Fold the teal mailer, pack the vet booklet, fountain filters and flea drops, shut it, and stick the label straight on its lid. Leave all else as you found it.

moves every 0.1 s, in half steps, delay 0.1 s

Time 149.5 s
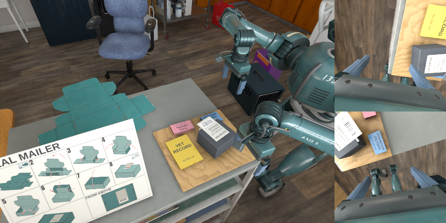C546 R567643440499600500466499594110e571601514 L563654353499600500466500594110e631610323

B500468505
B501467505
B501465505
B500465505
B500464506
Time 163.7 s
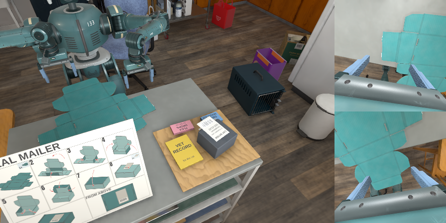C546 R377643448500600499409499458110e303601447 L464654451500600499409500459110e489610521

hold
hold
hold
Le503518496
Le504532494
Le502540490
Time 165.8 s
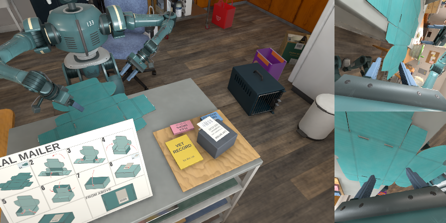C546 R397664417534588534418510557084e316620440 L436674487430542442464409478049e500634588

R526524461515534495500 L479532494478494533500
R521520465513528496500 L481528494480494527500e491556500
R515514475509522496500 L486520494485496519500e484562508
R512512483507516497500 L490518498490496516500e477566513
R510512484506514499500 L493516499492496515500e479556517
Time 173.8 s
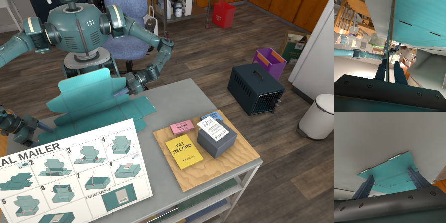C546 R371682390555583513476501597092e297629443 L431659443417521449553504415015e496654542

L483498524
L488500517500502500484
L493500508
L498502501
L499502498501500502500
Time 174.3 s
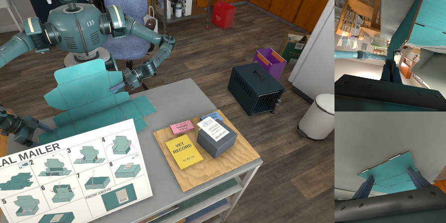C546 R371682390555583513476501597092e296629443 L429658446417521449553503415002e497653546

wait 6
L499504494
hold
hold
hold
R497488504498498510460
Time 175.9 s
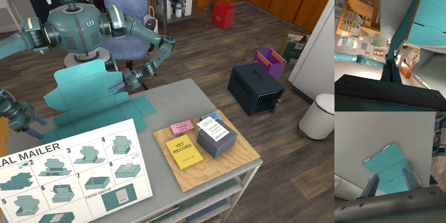C546 R368661393528596505484499599056e301611444 L429658446417521449553503415002e497653545

R488436512507580523500
R490444512508590516500
R490448512508594516500e515454513
R491448513508594516500
R492448515507594514500
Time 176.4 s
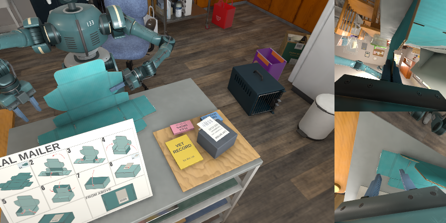C546 R364643397507600498568497573050e305598447 L429658446417521449553503415002e497653545

R493452517506594513500
R500456518506596508500
R505462520504596503500e511468514
R509466522501596502500
R511466523501596502500
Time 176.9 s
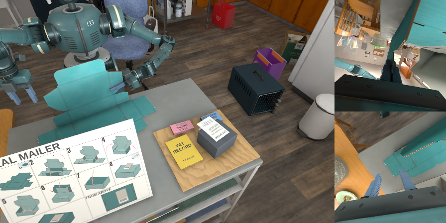C546 R364632402500600500600500500050e308590451 L429658445417521449553503415002e497653545

R518470524501596502500
R527474529500594500500
R547486542501588502500
R564498549502580504500e540472514
R547502533502548504500e532480511
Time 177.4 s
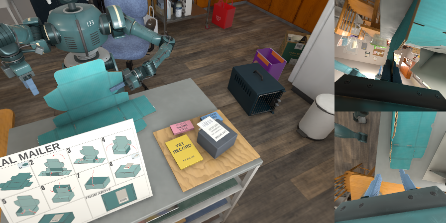C546 R373626411499600501564501423050e315582454 L429658445417521449553503415002e497653545

R516500510502516499500
hold
R497502499500500500500
R500502500
R505500502500500500490
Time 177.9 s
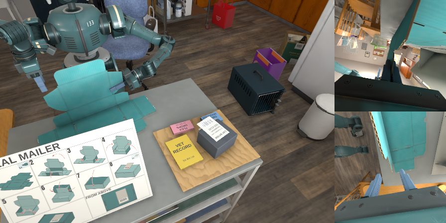C546 R377626414499600501552502414050e316582455 L429658446416521449553503415002e497653545

R535500517
R566500535501498502472
R581500543
R581500543
R574502542502500499500
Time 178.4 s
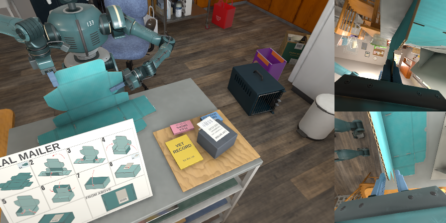C546 R393626423498600502552503415022e328580456 L429658446416521449553503415002e497653545

R567500541
R566500539
R562500537
R538502524
hold
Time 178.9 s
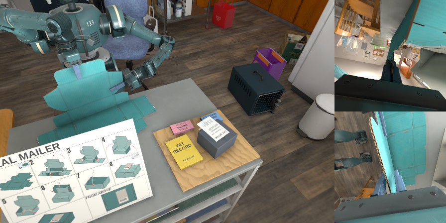C546 R409626432498600502552503415022e341580459 L429658446416520449553503415002e497653545

hold
R499500498500500500478
hold
hold
hold
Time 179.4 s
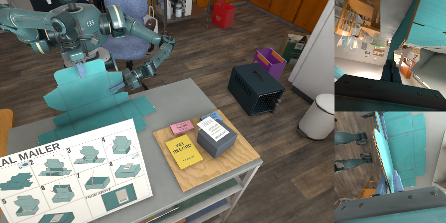C546 R409626433498600502552503415006e341580458 L429658446416521449553503415002e497653545

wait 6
L500500500
hold
hold
hold
L500500500500500500522
hold
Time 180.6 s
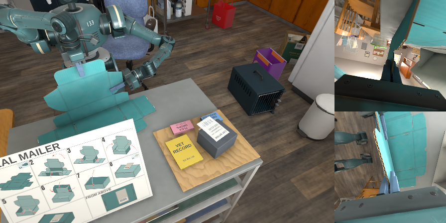C546 R409626433498600503553503415002e341580458 L429658445417521449553503415003e497653545

hold
hold
R500500500500500500500
hold
L512496507500500500516
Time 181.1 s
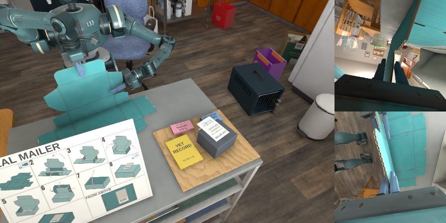C546 R409626433498600502552503415002e341580458 L429658446416521449553504415024e497653545

L542488526
L569476542500500500524
L583462551
R500498500 L580468537493498490500
R500496500 L565500491474490464500
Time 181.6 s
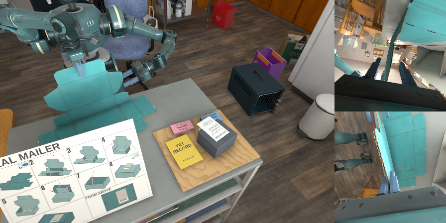C546 R409626433498600502552503415002e341580458 L446651455418522448554500416050e501648558

R498494501500496500500 L555524453456484441500
R495496503500490500500 L555526440449484431500e502492495
R490498507500482500500 L559516443447486428500e502488490
R486498513500474500500 L562506445448490425500
R482498518500468500500 L563494447447490423500
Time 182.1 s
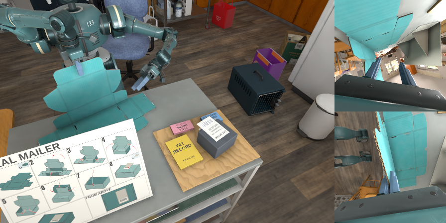C546 R407625435498600502566503425002e338579458 L464656439449536422536426443050e501646557

R480500523500464500500 L561482452446492420500
R481500525502460499500 L558470459446494417500
R480498523503456501500 L555458462447496414500
R481498520501450502500 L548450466448498412500e502490495
R482500518500446500500 L540442472450500411500
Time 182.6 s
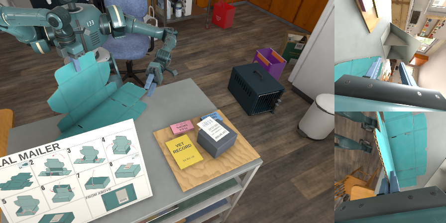C546 R402625440497600501589503455002e331579457 L478647429475522406471405486050e501645555

R486500511502444499500 L531436481451500408500
R489500505502442499500 L518434487450500406500
R494500496500440500500 L508432494450502406500
R498500487500438500500 L499434498452504405500
R503502479500436500500 L491436504453504403500
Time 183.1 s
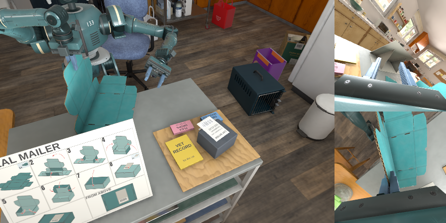C546 R399625441497600500599503510002e328583454 L481628426480493402408467521050e502639554

R508502470500436500500 L482442513452504401500
R515500466500434500500 L471452518453506403500
R521500465500434500500 L466462521453506403500
R522502467500434500500e528512498 L460474524456508404500
R526502472499434498500 L456488528456510404500
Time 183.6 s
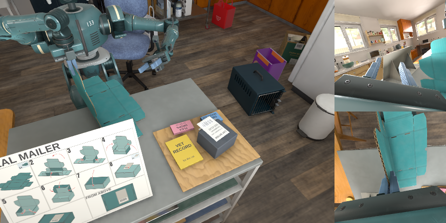C546 R403625432497600498574503567002e334587452 L473616432459477411425564518050e503630555

R531500476499436498500 L457502530456512406500
R532500480500438500500 L458516532458514405500
R532500484500440500500 L461528534459516406500
R532500489499440498500 L466542534462520407500e499480503
R532500493499444498500 L470556535464524408500e499476503
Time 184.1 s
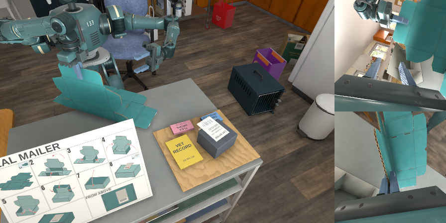C546 R412625427499600498523502597002e345591452 L462622441432494427507599486050e503626556

R531502496500448500500 L477564535466528412500
R529500499500450500500 L484572536470532415500
R526500503500456500500 L491578537475534417500
R523500502500460500500 L497584539478538417540
R521500503500464500500 L503586539481544420540
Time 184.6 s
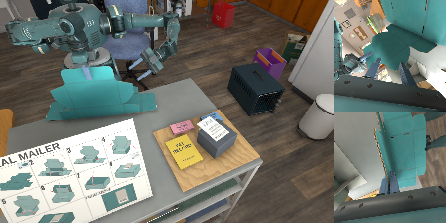C546 R421625426501600498475502597002e354594455 L459645452425542449566551445057e503622556

R518500505500470500500 L509586538485548423540e497482484
R513500505499476498500 L517584539488550426540e496478482
R509500505497484499500 L521580539493554430533
R504500500497492499500 L527574538498556432500
R502500499 L528556531499548443500
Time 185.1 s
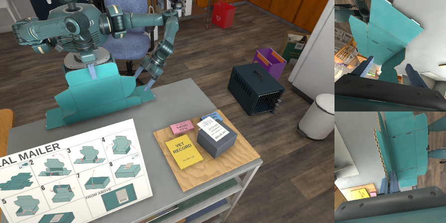C546 R423625428501600497459503591002e357594456 L464666462446580474550506414097e502618551

L516528515499524470500
L504508505501506493500
L502500499502500499500
hold
hold
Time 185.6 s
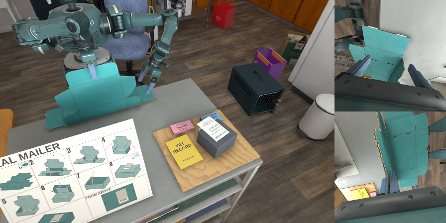C546 R423625428501600497459503591002e357594456 L466669464455587480541500409103e502617549

hold
hold
L499498503
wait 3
R503504492 L495530504500500500492
R505506487 L488558508
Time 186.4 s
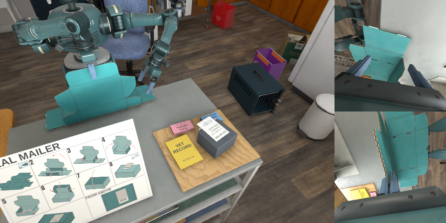C546 R423625427501600497459503591002e357594456 L466669464455587479541500409103e502618550

L487564506
R503502496 L492554502e500510496
L494546501
L498538501
L501524502
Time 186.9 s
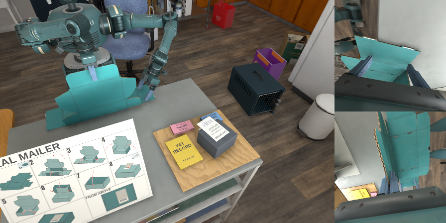C546 R424626426501600497459503591002e359595457 L464684465454586479541500409095e502621549

R502500499500500500540
R502500499500500500540
R502500499500500500540
R501500497500500500534
hold
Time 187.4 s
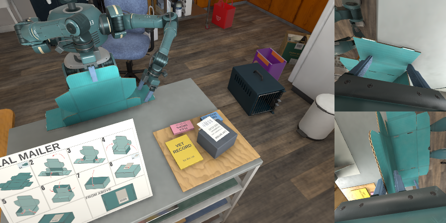C546 R424625426501600497459503591029e358595457 L464684465454586479541500409095e502622549

hold
hold
hold
R496502495502500499520
R461502479
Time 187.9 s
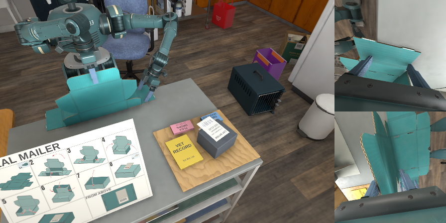C546 R424625426501600497459503591054e358595456 L464684465454586479541500409095e502622549

R424502461
R405500455500500500500
R406502457500498500460
R408512453502494495460
R409524449506488488460
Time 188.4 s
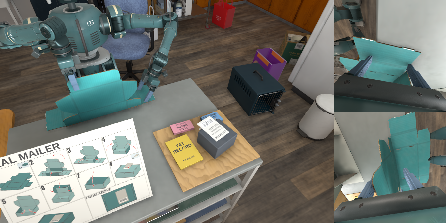C546 R399626415504600497457504590058e333596447 L464684465454586479541500409095e502622549

R411542445510476475460e390542475
R419558444513464463460e390558480
R430574447513460458460
R447586455511462455500
R476604465504464449500
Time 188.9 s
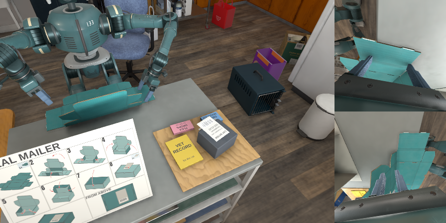C546 R378643400536592514434514574013e306613442 L464684465454586479541500409095e502621549

R498616472501464446500
R507618479500466445500
R513614485501470446500
R526598499500480462500
R539574512500492482500
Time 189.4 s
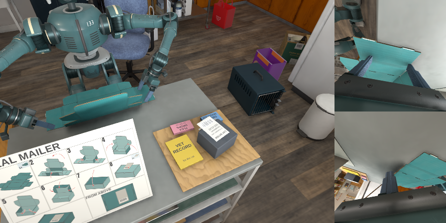C546 R380672395567568529430546555000e302638442 L464684465454586479541500409095e502621549

R530540512501498493500
hold
hold
R501502497
hold
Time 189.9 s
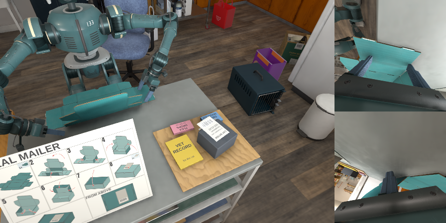C546 R385679397570564531432550553000e304642443 L464684465454586479541500409095e502621549

R504502505
R520502528
R533502551496504502500e466494508
R521498552479510502500
R500494547462516500500
